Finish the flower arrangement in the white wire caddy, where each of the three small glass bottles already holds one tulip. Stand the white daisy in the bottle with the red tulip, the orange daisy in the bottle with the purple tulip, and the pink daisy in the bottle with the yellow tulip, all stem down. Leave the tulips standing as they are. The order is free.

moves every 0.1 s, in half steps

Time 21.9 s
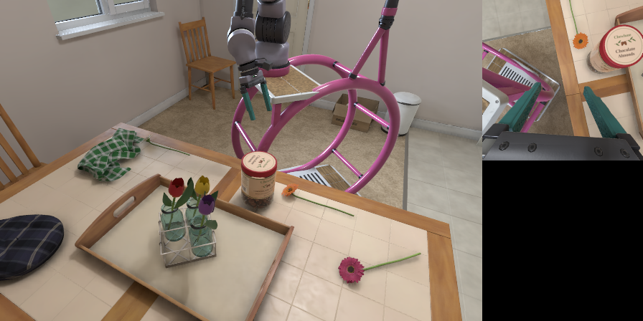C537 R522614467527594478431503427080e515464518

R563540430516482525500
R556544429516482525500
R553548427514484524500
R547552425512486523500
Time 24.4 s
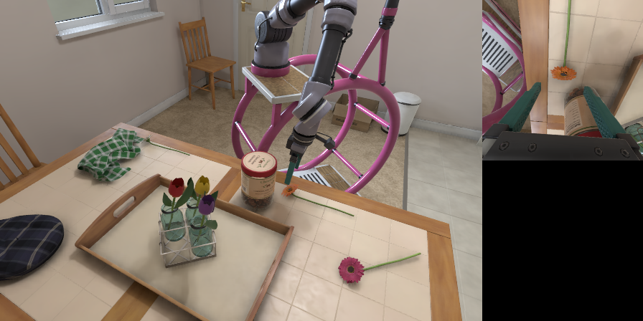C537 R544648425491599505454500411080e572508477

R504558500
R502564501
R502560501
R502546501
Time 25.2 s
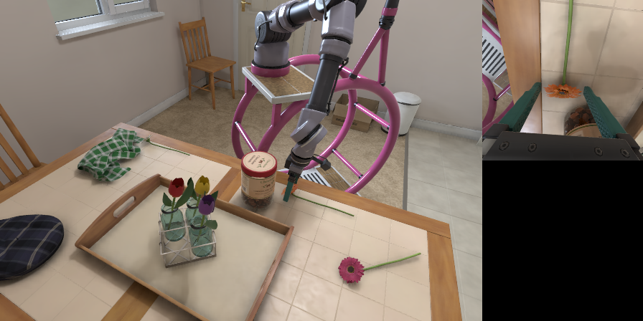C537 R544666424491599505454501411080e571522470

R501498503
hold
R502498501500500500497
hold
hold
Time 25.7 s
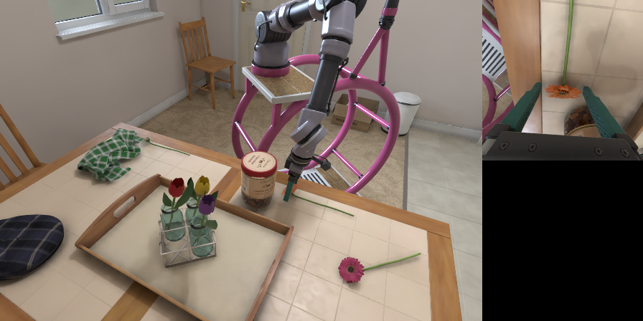C537 R545667424491599505454501411077e571522470

R501498503497500501497
hold
R501496503500500500497
R500496500
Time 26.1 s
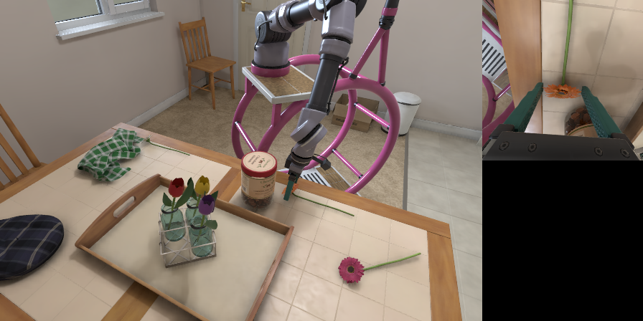C537 R545666425491599505454500411072e571522471

R500498500500500500497
hold
hold
hold
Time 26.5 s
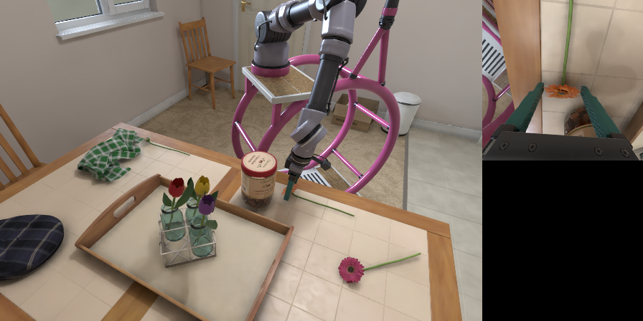C537 R545667425491599505454500411069e571522470

R501498503500500500497
R501498503500500500496
hold
R500496500
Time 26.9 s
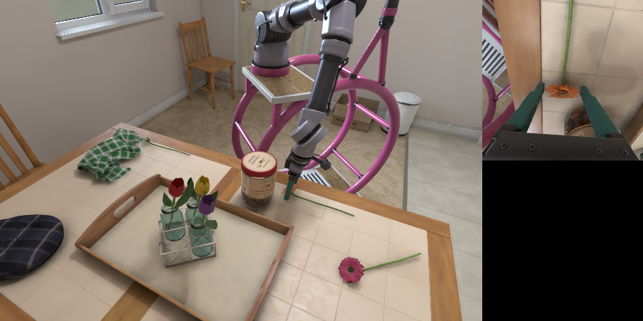C537 R545667425491599505454500411067e571522470

hold
R502486497
R504472493
R505448482499498502500
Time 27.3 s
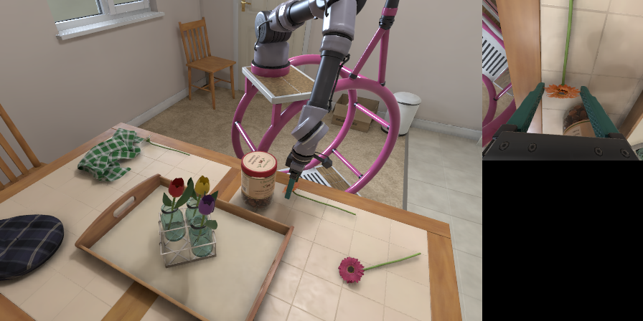C537 R545664424491599505454500411067e571520471

R505430475496496502500
R505412466494492503500
R501402462492488507500
R496396459489480512500
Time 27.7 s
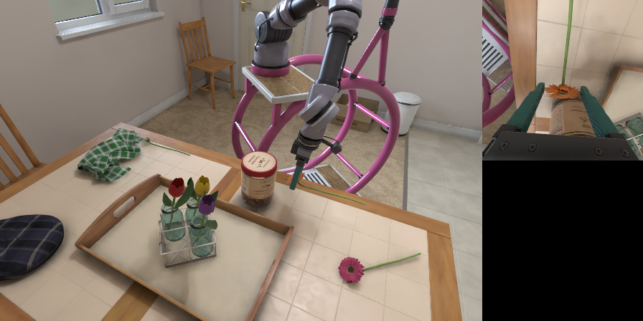C537 R545647416488599500459495409067e574510477

R493398459485474514500
R488412464482472515500
R485424469479472516500
R485436473479470516500
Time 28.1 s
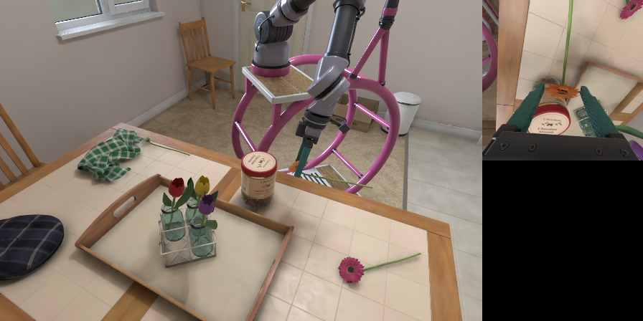C537 R543626408478596482482478404067e577499486

R484444475481470517500
R482450476481470517500
R481452478479470516500
R479452477479470516500
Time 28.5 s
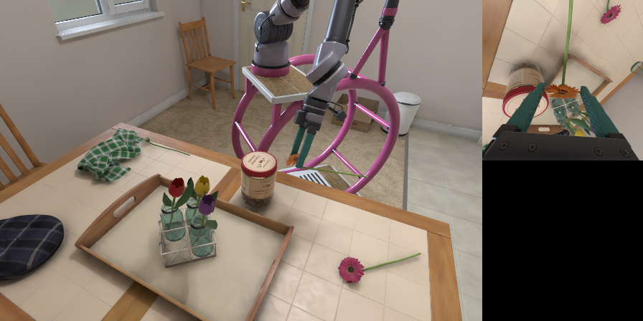C537 R539616402473589463507464407067e578492492

R477452476479470516500
R474448474479470516500
R468446471479470516500
R465446469481470517500
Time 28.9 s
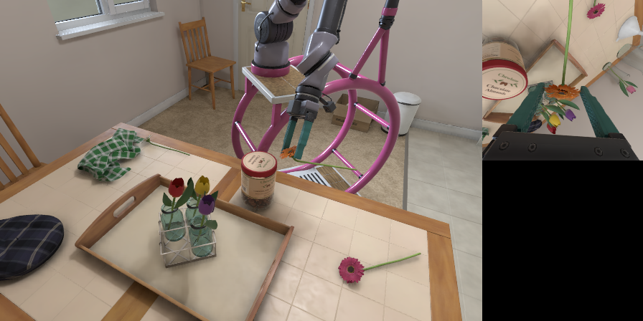C537 R533605396473579445532453418067e573486495

R461444467479470516500
R457440462479470516500
R450438458479472516500
R443436454479470516500
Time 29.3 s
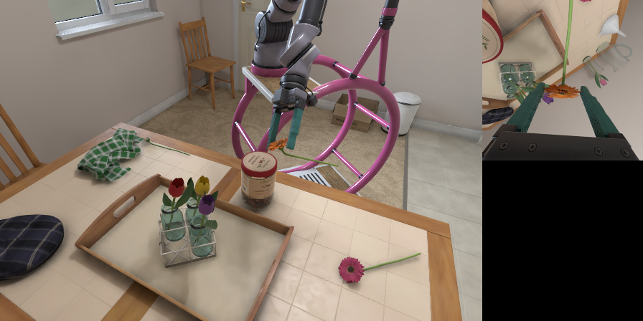C537 R523593387478567429554448434067e562481496

R438434451480470514500
R432432450480470514500e402486498
R433432448479470516500
R433436448479470516500
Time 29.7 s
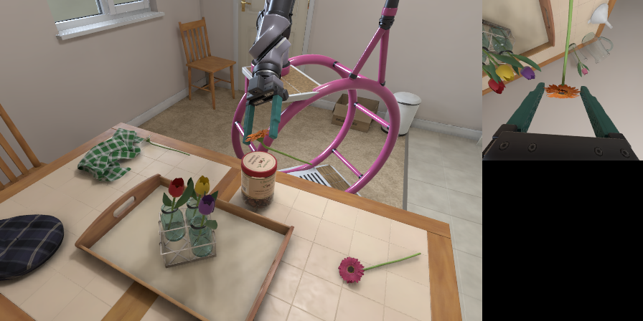C537 R508579376488554417573447456067e542477495

R430438449479470516500
R429440451480468514500
R429442451480468514500e406520491
R427446450479470516500
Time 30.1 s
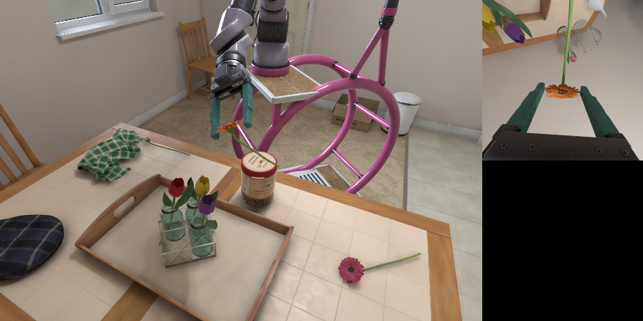C537 R493567365503541409586452481067e522480494

R430450449479470516500
R423450450480470514500
R418454449480470514500e421560474
R416462450480472514500e425574467
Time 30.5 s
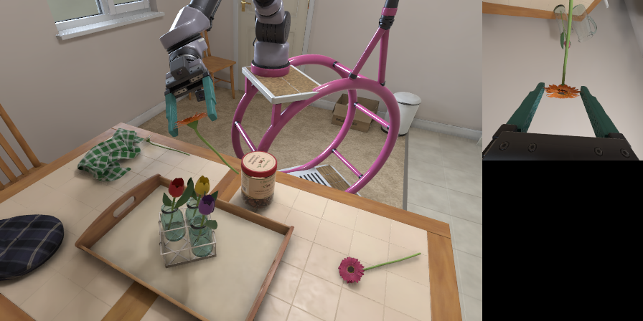C537 R476557354519529406592461507067e505489490

R415476452481474512500e424588464
R417506460485480510500
R428542469489484507500
R454574479493490505500
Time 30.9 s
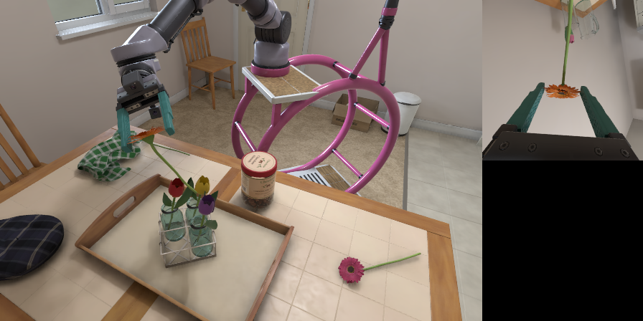C537 R461560346530523407592469522067e490509482

R482592492494494503500
R502584501
R504566505497498501500
R507540504
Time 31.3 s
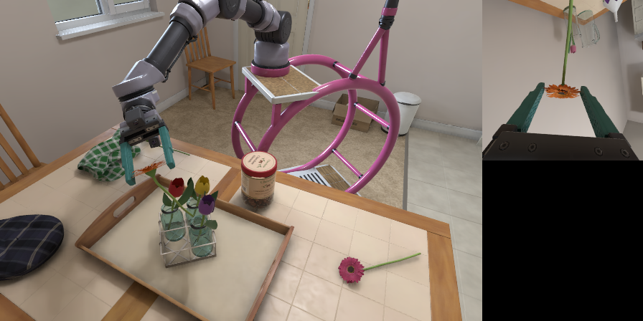C537 R459579345533521408592471526067e484522479

R504524505
R504508505
hold
R502498501
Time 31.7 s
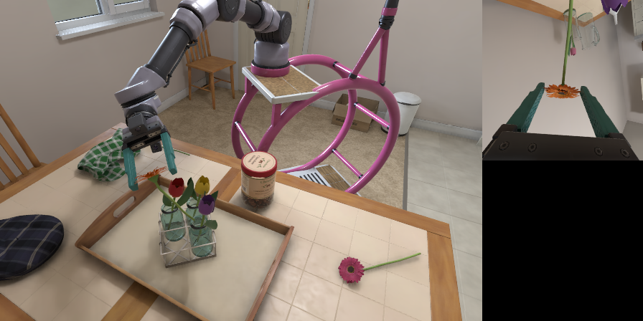C537 R459581345533521408592471526067e484524478

hold
hold
R504502505
R504510509
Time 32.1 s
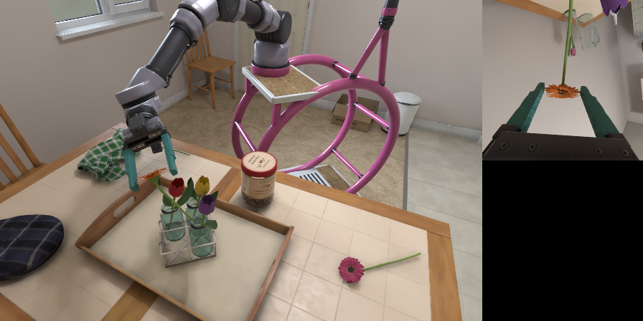C537 R460582345533521408592471526067e484524478

R507520513
R507526516
R509532517
R508538518
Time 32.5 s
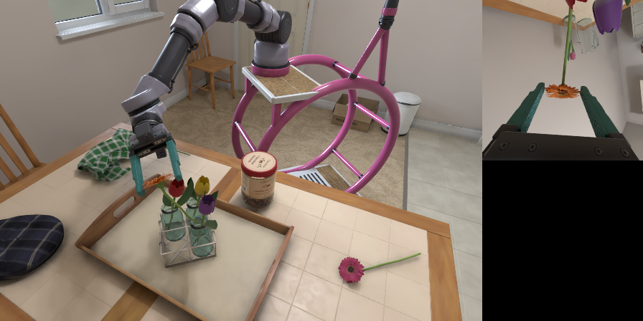C537 R461589348533521408592471526067e483525479

R509544521497500501500
R511546525496502502500
R514540533493502505500e496500502
R520534539487502507500
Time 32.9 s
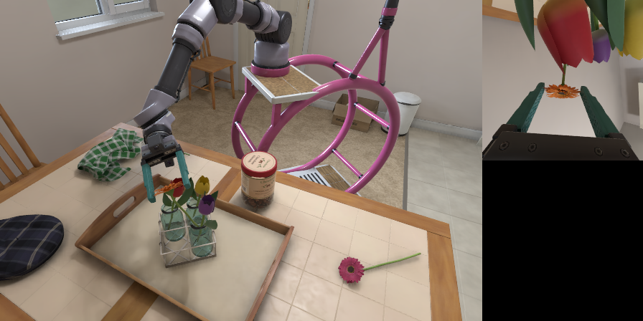C537 R463598353532519407593474526067e481526479

R518528538484502507500
R515524531484504507500
R511516522489502507500
R507510516494500503500
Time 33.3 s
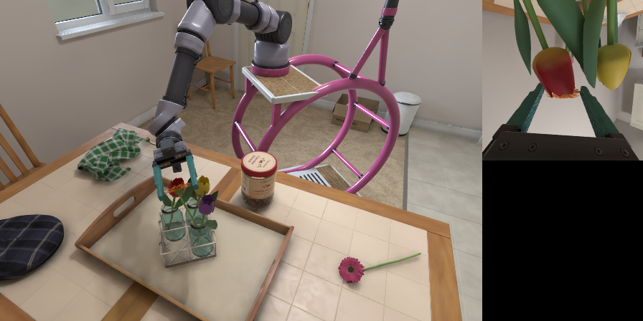C537 R466604360529511405595482527067e479527480

hold
R502500504
hold
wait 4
R503496499
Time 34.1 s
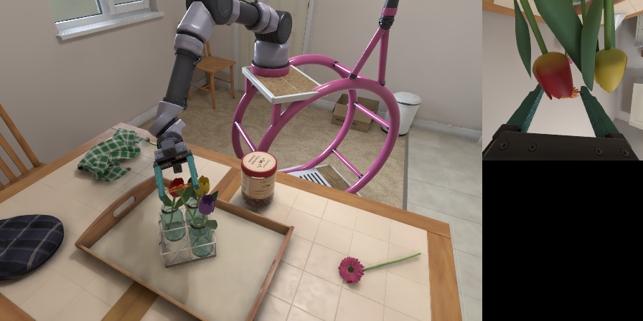C537 R466604360529510405595482527067e478527480

hold
R503498502499500502500
hold
hold
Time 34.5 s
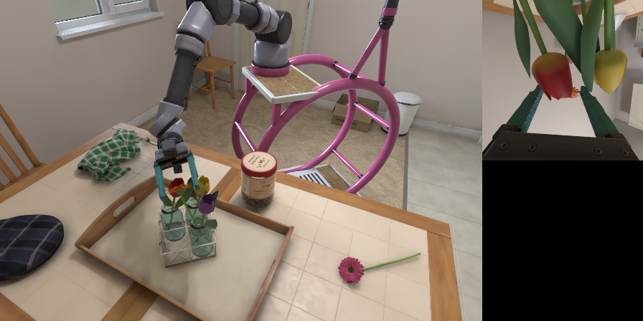C537 R466604360529510405595482527067e478528480

R502496501500500500513
hold
hold
hold
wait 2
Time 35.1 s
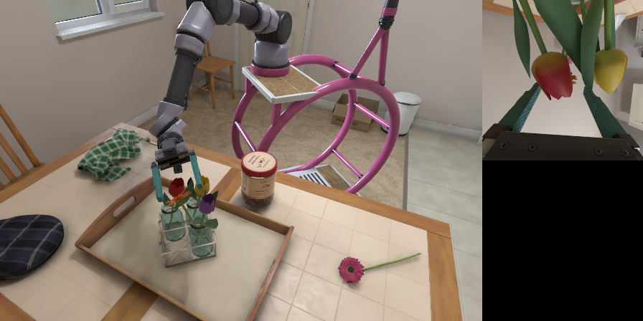C537 R466604360529510405595482527080e478527480

hold
hold
R499492511
R495486520
R492478535
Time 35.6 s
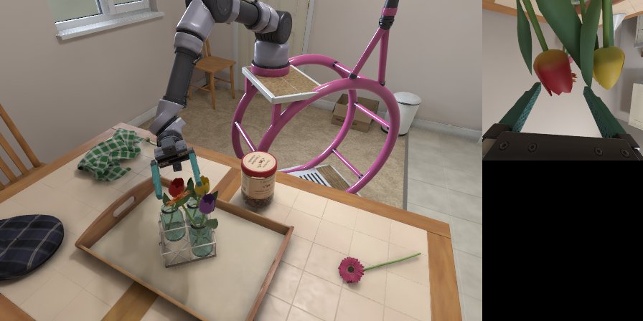C537 R465603362529510405595482527080e478526481

R489470549
R480458567501498503500
R476452583502494504500e489432544
R473456593505490507500
